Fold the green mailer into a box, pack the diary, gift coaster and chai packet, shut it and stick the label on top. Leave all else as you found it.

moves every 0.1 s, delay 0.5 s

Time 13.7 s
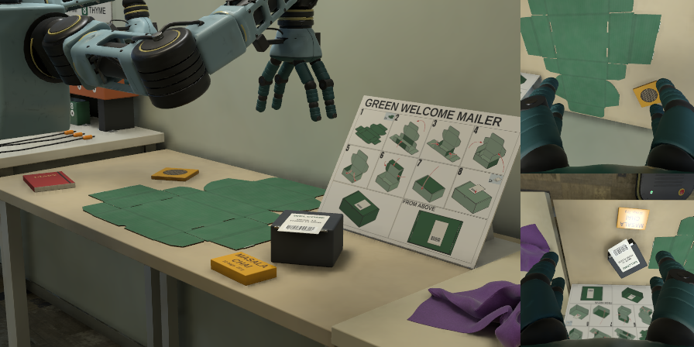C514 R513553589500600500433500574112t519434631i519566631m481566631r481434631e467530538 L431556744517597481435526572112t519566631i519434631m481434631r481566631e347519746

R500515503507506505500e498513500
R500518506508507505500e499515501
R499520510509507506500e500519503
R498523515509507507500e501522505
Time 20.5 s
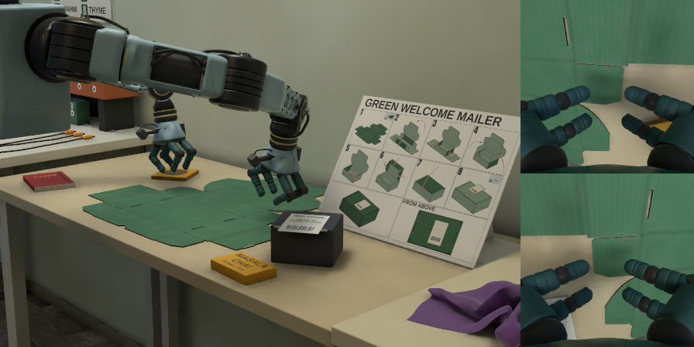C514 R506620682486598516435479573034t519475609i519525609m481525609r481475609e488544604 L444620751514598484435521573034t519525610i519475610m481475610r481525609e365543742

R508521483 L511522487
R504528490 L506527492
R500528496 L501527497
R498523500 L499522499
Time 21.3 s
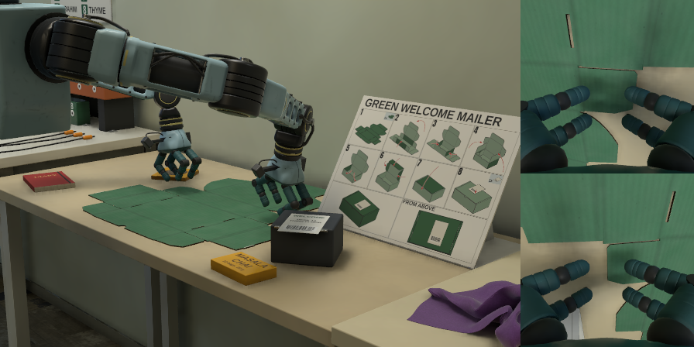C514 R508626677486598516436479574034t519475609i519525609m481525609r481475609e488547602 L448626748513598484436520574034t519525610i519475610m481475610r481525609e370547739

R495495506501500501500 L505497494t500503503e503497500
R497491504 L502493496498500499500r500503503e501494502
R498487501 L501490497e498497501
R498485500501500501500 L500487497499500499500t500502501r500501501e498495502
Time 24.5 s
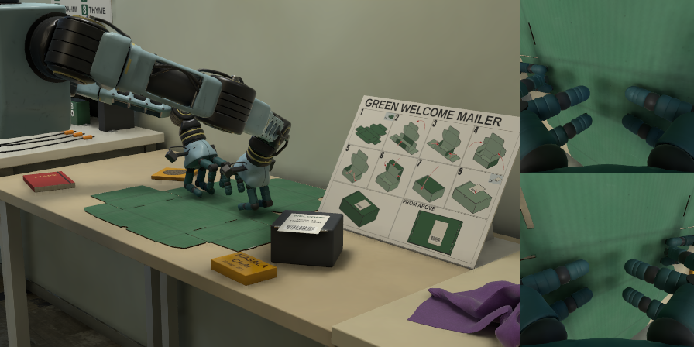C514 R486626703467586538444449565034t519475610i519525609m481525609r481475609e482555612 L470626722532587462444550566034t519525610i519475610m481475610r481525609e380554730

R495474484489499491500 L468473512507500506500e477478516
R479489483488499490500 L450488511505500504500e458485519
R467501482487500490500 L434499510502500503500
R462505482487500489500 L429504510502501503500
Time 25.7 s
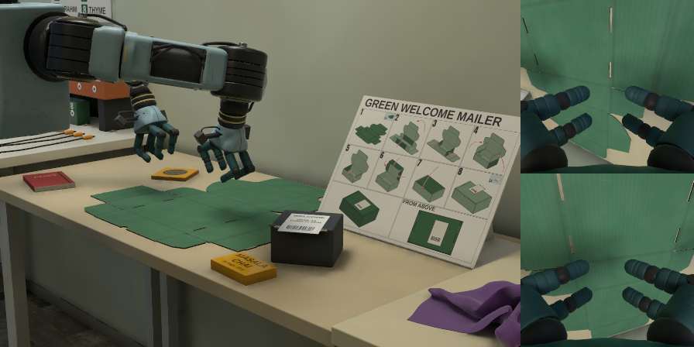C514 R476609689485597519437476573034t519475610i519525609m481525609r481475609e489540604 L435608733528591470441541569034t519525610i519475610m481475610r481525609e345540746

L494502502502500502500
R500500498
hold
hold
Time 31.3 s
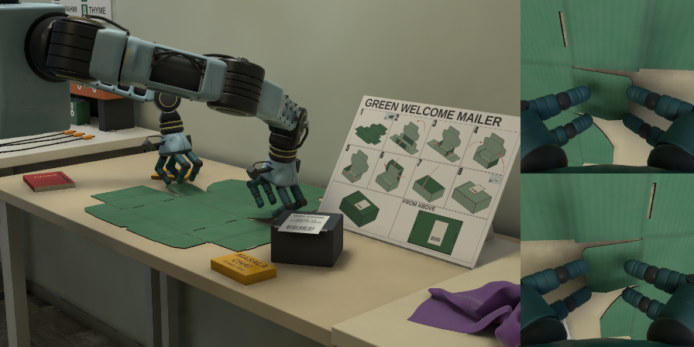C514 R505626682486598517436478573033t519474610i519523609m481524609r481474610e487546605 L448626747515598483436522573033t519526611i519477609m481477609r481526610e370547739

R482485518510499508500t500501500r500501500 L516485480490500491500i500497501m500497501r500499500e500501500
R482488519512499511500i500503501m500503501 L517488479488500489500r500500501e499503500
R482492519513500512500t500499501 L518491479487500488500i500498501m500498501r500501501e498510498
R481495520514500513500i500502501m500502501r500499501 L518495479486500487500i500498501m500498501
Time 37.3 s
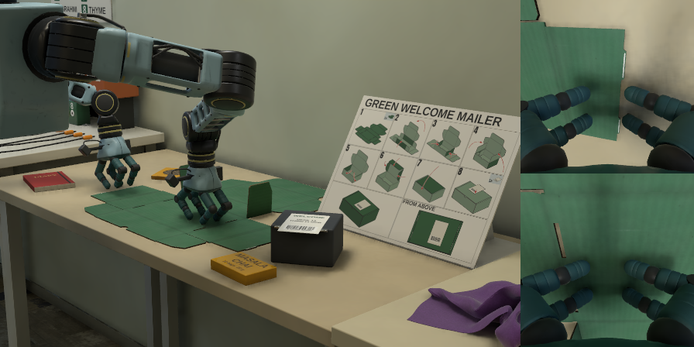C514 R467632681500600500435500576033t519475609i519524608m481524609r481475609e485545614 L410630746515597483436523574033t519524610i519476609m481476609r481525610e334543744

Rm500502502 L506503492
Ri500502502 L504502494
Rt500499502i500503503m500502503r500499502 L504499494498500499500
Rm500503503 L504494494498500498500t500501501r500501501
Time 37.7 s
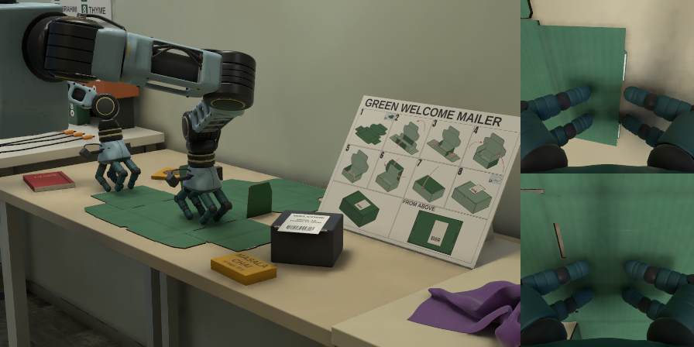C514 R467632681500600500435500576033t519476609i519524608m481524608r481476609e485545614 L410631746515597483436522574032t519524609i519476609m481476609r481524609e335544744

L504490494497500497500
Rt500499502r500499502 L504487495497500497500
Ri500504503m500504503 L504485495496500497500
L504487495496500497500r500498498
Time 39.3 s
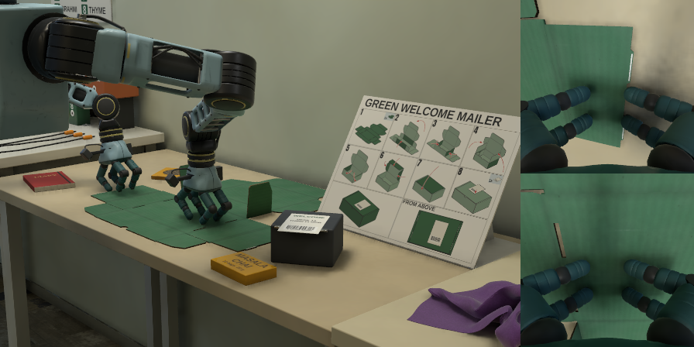C514 R467632681500600500435500576032t519475609i519524609m481524609r481476609e485545614 L411631745516597481436525573032t519524608i519476609m481476609r481524608e335544744

L504485494485500487500
Ri500506503r500498502 L506485493485500486500t500498498r500498498
L508485491484500486500t500497498r500497498
Rt500499502i500505503 L510485489484500486500t500497497r500497497
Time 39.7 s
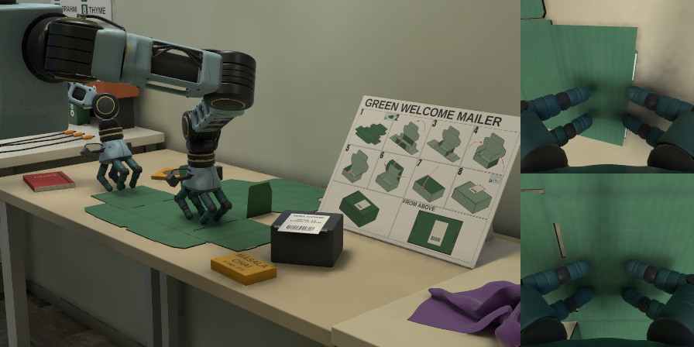C514 R467632681500600500435500576033t519475609i519524609m481524609r481475609e485545614 L412630744519596478437530572034t519526610i519476609m481476609r481526610e334544744

L512484487486500488500t500497497r500497497
Rt500500501i500504502m500504502r500500501 L512483487488500489500t500499499r500498498
Rm500503502 L510482489490500491500r500499500
R500508498i500503502 L509484490t500501501r500500501
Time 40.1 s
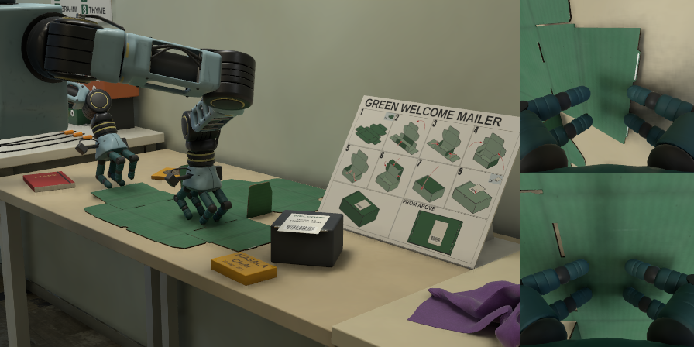C514 R466632681501600500435501576035t519474610i519525610m481526610r481474610e485545614 L412625744535585460444553564035t519527611i519476609m481476609r481527611e328545743

R500498497m500503501 L503496496500500500500r500501501
R500487497 L497509504506500505500
R500476498 L491517511510500509500
R499467499t500501499i500499499m500500499r500501499 L487517513512500510500
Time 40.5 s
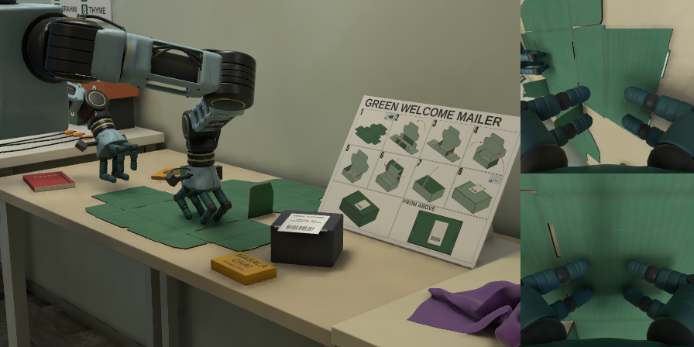C514 R466631681500600500435500576035t519474610i519526610m481526610r481474610e485545614 L415620740545573449452568555032t519524608i519476609m481476609r481524609e327546742

R499464498i500498498m500498499e505481496 L483512515512500511500e502491502
R498467495i500497498 L481504516512500510500
R490477480503500503500t500500499m500499499 L481488503511500510500
R481488461507500507500i500499499 L483474485511500510500
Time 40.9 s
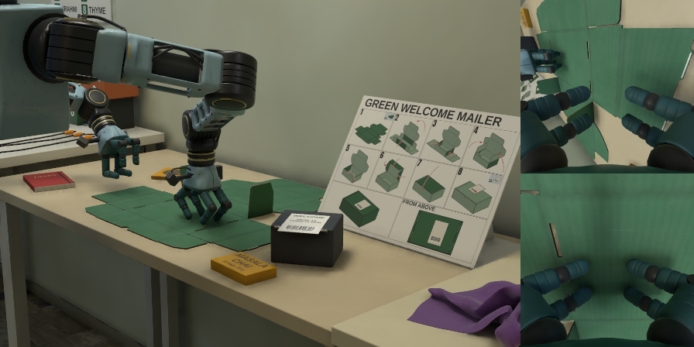C514 R467631681500600500435500576037t519474611i519527611m481527611r481474611e486545613 L417618738546571447453571553033t519525609i519476609m481476609r481525609e327546742

R474495446510500509500 L487473463511500510500
R473498439511500510500 L490482448511500509500
R482501437509500508500 L491494440511501509500
R495505438506500507500 L491503439510501510500
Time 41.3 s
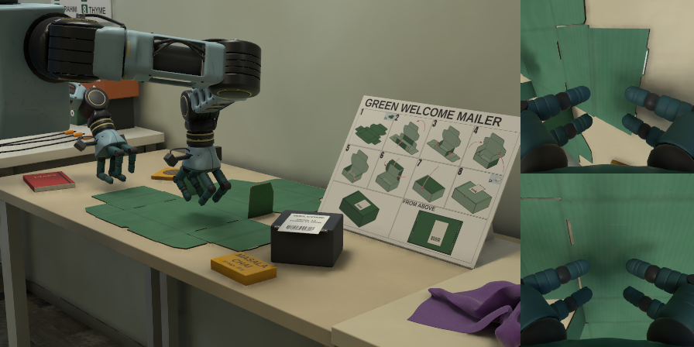C514 R466619680500600500435500576035t519475610i519526610m481526610r481475610e488539611 L412622744537582457446557562033t519525609i519476609m481476609r481525609e327544743

R511509439e488493430 L490510440511501510500
R519511444 L490513444510500510500
R517509460 L492510460507500506500
hold
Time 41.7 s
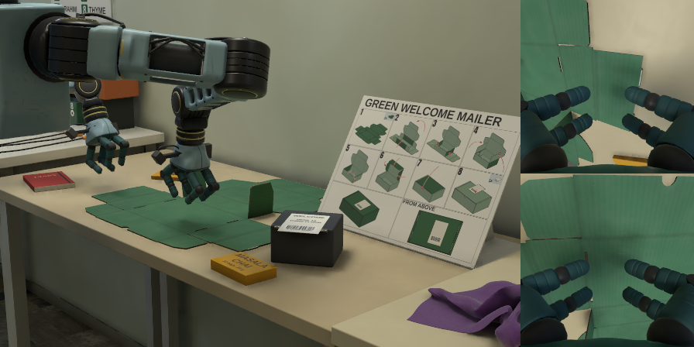C514 R459616666492599511435487575034t519475610i519525610m481525610r481475610e491538593 L406615736528591469440542568033t519525609i519476609m481476609r481525609e320538742

L498502494501500501500
hold
L499500500
hold
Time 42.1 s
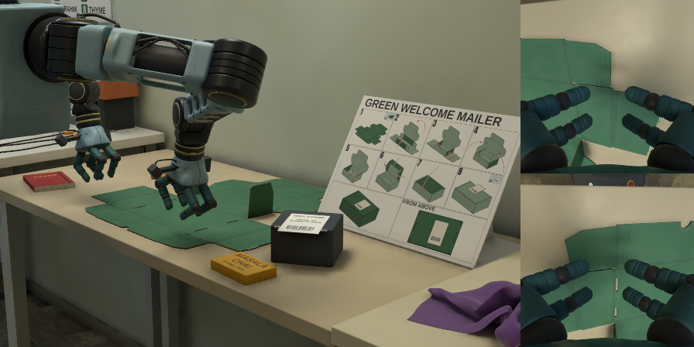C514 R460618646487598517436479574034t519475609i519525610m481525610r481475610e487536568 L403618716516597481437525573033t519525609i519476609m481476609r481525609e323540742

R498499502 L500498501499500499500
R491495518 L506494512495500496500
R484492537500499499500 L513489526491500493500
R484492553498499498500 L517487541490499491500
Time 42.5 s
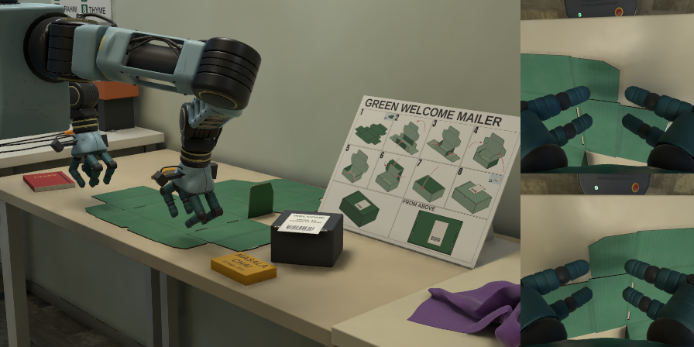C514 R462619640486598516436479574034t519475609i519525610m481525610r481475610e485536563 L402619711514598484436521574033t519525609i519476609m481476609r481525609e325541743

R490496560496499496500 L518490549491499492500
R503503560494500494500 L514498553497499496500e508495503
R515508558493500493500 L510506554503500501500e516498505
R524512556491500492500 L506512553508500506500
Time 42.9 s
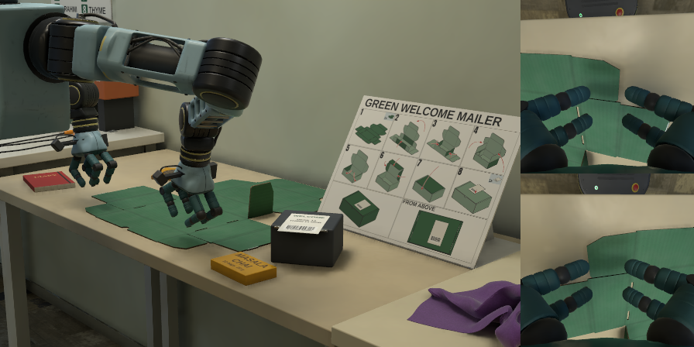C514 R462619642486598516436479574034t519475609i519525610m481525610r481475610e486536565 L402618711515597483436523574033t519525609i519476609m481476609r481525609e325541743

R525512552491500491500e488503565 L504515549510500508500
R518508536494500493500 L502511534508500507500
R509504518 L500506518
hold
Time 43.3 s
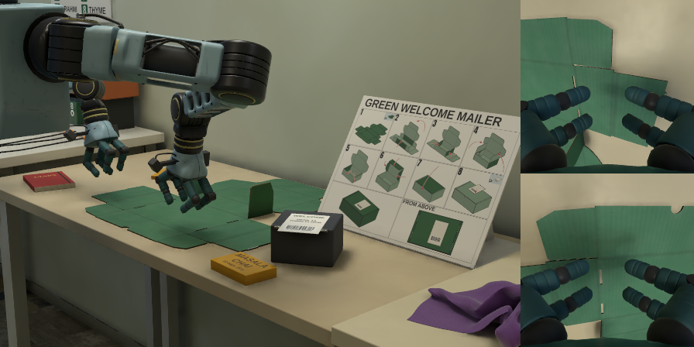C514 R458618661490599511435485574034t519475609i519525610m481525610r481475610e491538587 L408615727523593473438536570033t519525609i519476609m481476609r481525609e323539743

hold
hold
hold
hold
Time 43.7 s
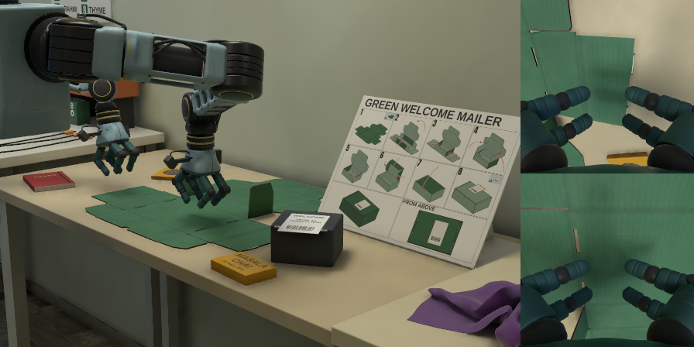C514 R466622679498600500434499575034t519475609i519525610m481525610r481475610e488540610 L410620744516597480436525573033t519525609i519476609m481476609r481525609e330540744

R501500499 L500500499
R502500499 L500500499
hold
hold
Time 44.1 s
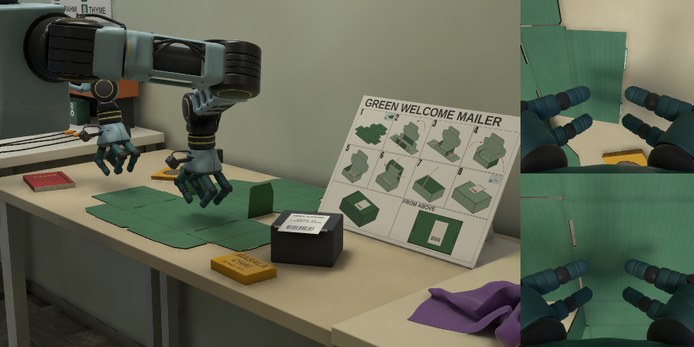C514 R467622680500600500434500575034t519475609i519525610m481525610r481475610e487540611 L410620745515597482436523573033t519525609i519476609m481476609r481525609e331540744

R500500499
hold
hold
R498511498 L499505499501500499500
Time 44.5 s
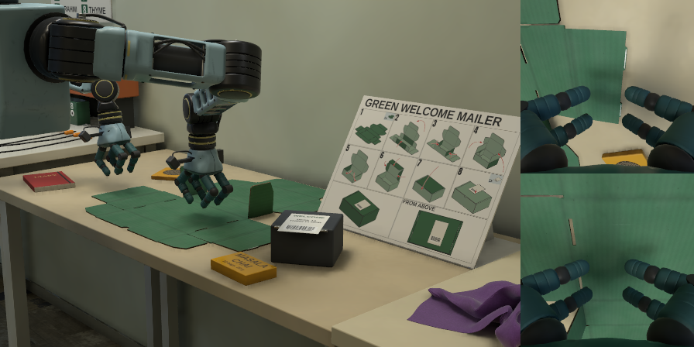C514 R468622680500600500434500575034t519475609i519525610m481525610r481475610e487540611 L410620745514597482436523573033t519525609i519476609m481476609r481525609e331540745

R497522498500501500500 L499510499
R497527498 L499515499
R498523499 L499517499
R499519498 L500516499
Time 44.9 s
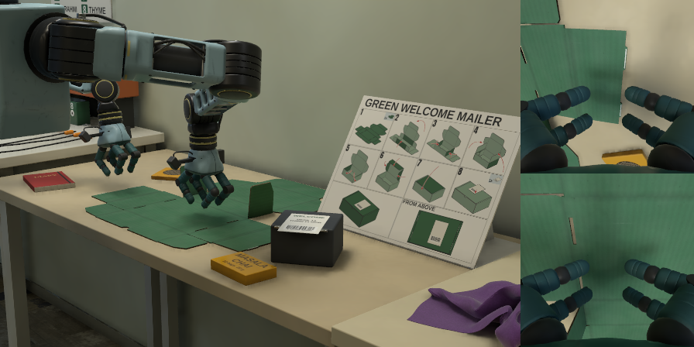C514 R468622680500600500434500575034t519475609i519525610m481525610r481475610e487540611 L410621746514597482436523573033t519525609i519476609m481476609r481525609e331540745

R499515498 L499514499
R500510498 L499512499
L500511499
L501509500
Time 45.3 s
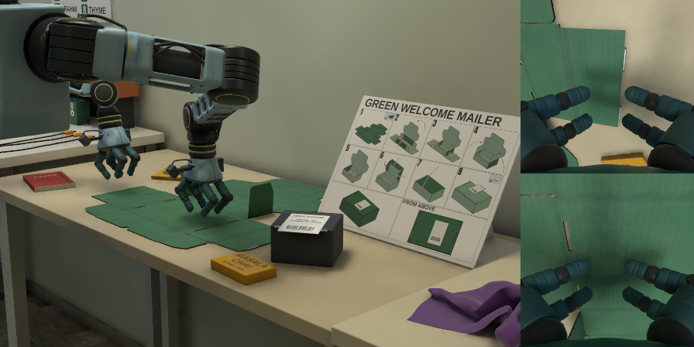C514 R467628680500600500435500576034t519475609i519525610m481525610r481475610e486543612 L410623746515597483436523573033t519525609i519476609m481476609r481525609e331541744

L502508499
Rt500499501i500501501 L503505496
Rm500501501 L506503493
Rt500499502i500501502 L508503490
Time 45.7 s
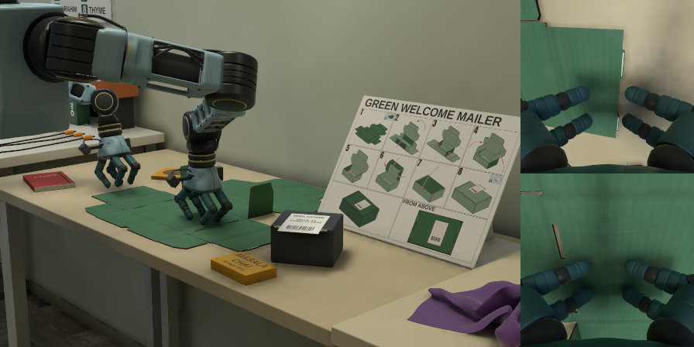C514 R467632680500600500435500576033t519475609i519525609m481525609r481475609e486545613 L410629745515597483436523573033t519525609i519476609m481476609r481525609e333543744

Rm500501502r500499502 L509503489t500501501
L507502491
Lt500501502
R499508499500500500500t500499502 L504498494499500499500r500501501
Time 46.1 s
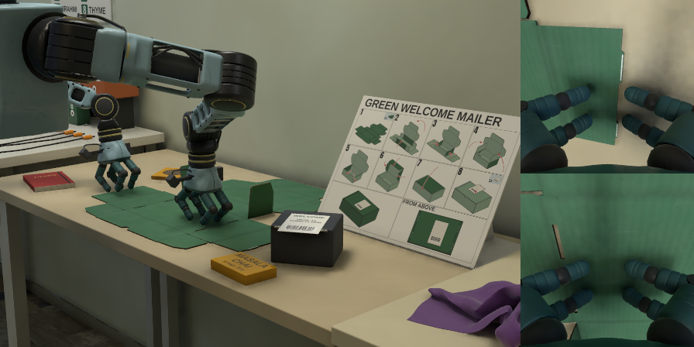C514 R467632680500600500435500576033t519476609i519524609m481525609r481475609e486545613 L410631745515597483436523573033t519524609i519476609m481476609r481525609e334544744

Ri500502502 L504494494498500498500
Rt500499502m500502502r500499502 L504491495497500497500t500500501
L504488495496500497500
R500508498i500503503 L504486495496500497500t500498499r500498499
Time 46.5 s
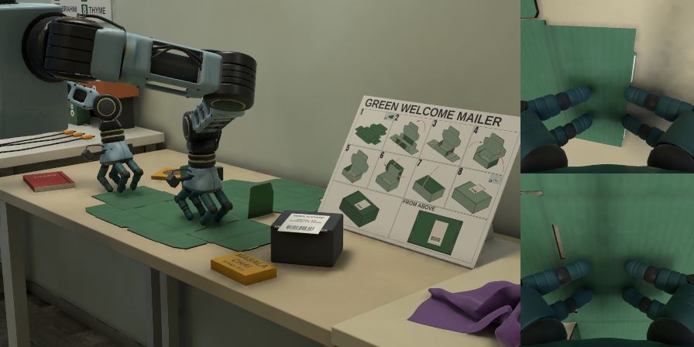C514 R467632680500600500435500576033t519475609i519524609m481524609r481475609e486545613 L412631743515598484436522574033t519525609i519476609m481476609r481525609e336545744

L504486496497500497500r500497498
L500495500t500497497
Rm500503503 L497506504500500500500t500496497r500496497
Rt500499503 L496515505502500502500
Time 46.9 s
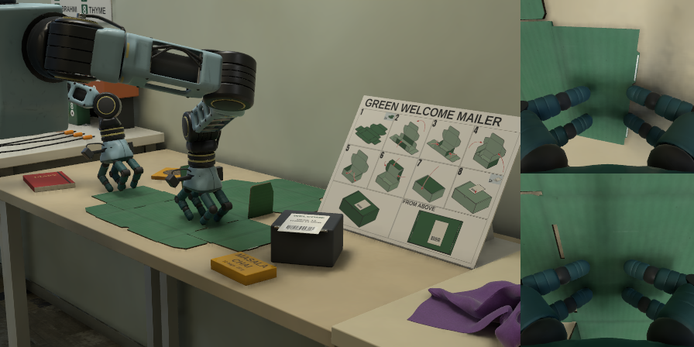C514 R467632680501600500435501576033t519475609i519524609m481524609r481475609e486545613 L412630743516597482436524573035t519527611i519476609m481476609r481527611e335544744

Ri500504503 L497518503503500503500
L499513500503500503500t500501500r500501500
Rt500498502 L502507498
Rm500503502 L504502496t500501501
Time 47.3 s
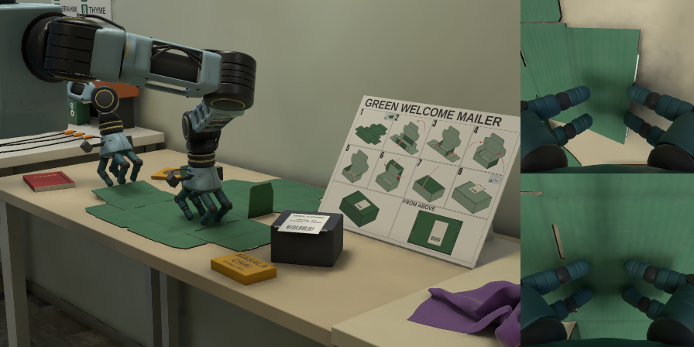C514 R467632680501600500435500576033t519475609i519524609m481524609r481475609e486545613 L412626743519596479437528572035t519527611i519476609m481476609r481527611e333543744

Rt500497502 L504501495500500499500t500501501r500501501
Rr500498502 L504496495495500495500
L504492495490500491500t500501501r500501501
L504488495486500488500e486497498
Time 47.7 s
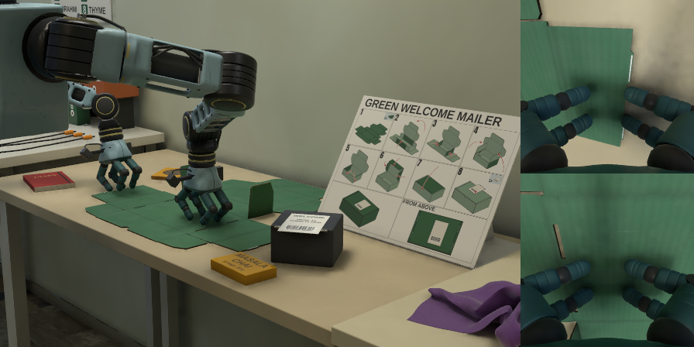C514 R467632680500600500435500576033t519476610i519525609m481525610r481476610e486545613 L411631744517597481437525573032t519524609i519476609m481476609r481524609e334545744

L504486495485500487500
Ri500505503 L505484495485500487500
Rm500504502 L506485493485500487500t500498499r500498499
Rr500499501 L508485492485500487500
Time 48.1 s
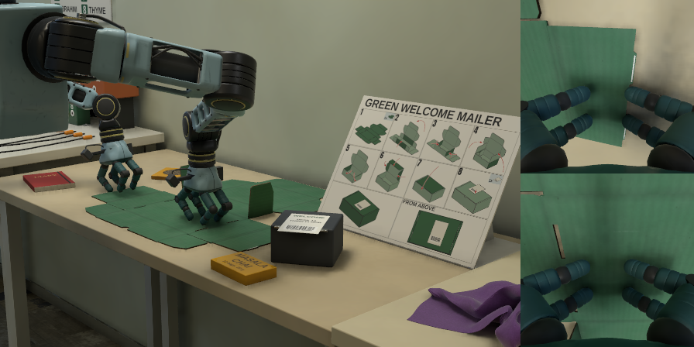C514 R467632680500600500435500576033t519475610i519524609m481524609r481475610e486545613 L412630743519596480437527573034t519525609i519476609m481476609r481525609e333545744

L509484490485500486500t500498498r500498498
L511483489486500487500t500498498r500498498
Rm500503502 L509482491488500489500t500500499r500499499
L509482490490500491500
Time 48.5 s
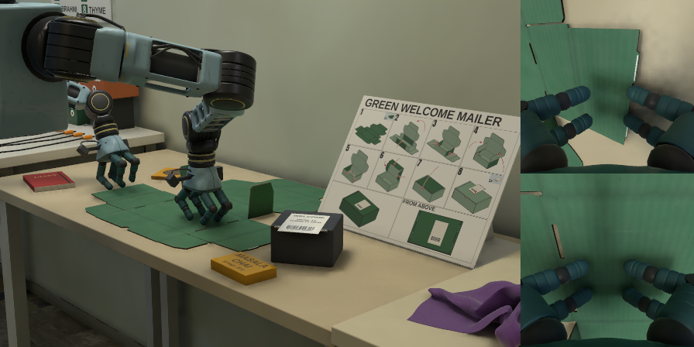C514 R467632680501600500435501576033t519475610i519524609m481524609r481475610e486545613 L412627743530589466441546567035t519527611i519476609m481476609r481527611e329545743

R499507498 L509484490
R499498498 L503497496500500500500
R499487498i500505502 L497510504506500505500
R499475499t500499501 L490518510510500509500
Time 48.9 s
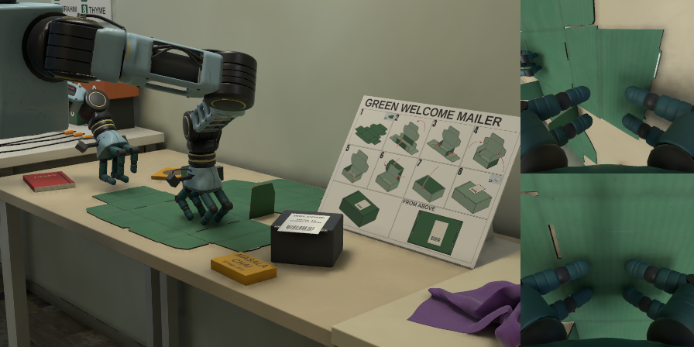C514 R467632680500600500435500576034t519475610i519525610m481525610r481475610e486545613 L415621740543576452450565558033t519525609i519476609m481476609r481525609e327546742

R500467499t500501499i500500499m500499499r500501499e505482497 L487517512512500510500
R499464499i500498498 L483511515512500511500
R498467495m500498498 L482503516512500510500
R490476479503500504500t500501499 L481488504511500510500e490483501
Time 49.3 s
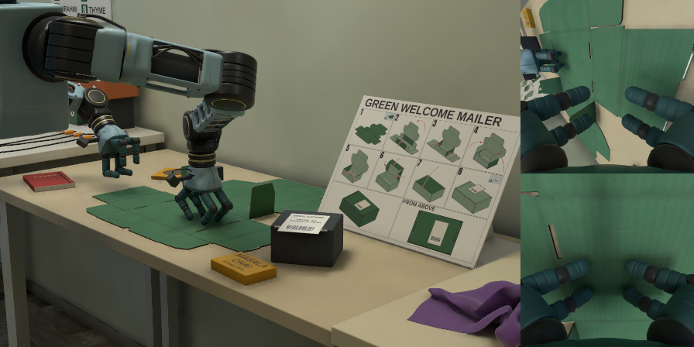C514 R467632680500600500435500576035t519475610i519525610m481526610r481474610e486545613 L418616737548569446455572552033t519525609i519476609m481476609r481525609e326547742

R481488461507500507500 L482473486511500509500
R473495445510500509500 L486473463511500509500
R472498439511500509500 L489482448511500510500
R482502437508500508500 L491495440511500510500
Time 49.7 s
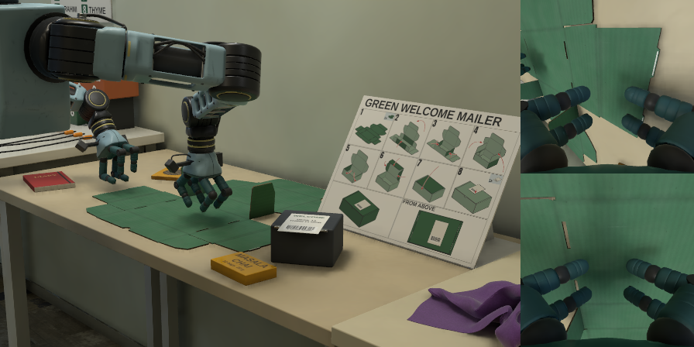C514 R467622680500600500435500576036t519474610i519526611m481526611r481474610e487540611 L414622741540580455448560560033t519525609i519476609m481476609r481525609e326546742

R496506438506500507500 L491503439510500510500
R511510440 L491510440511500510500
R519511443 L490513444510500509500
R516508460 L493510460507500506500
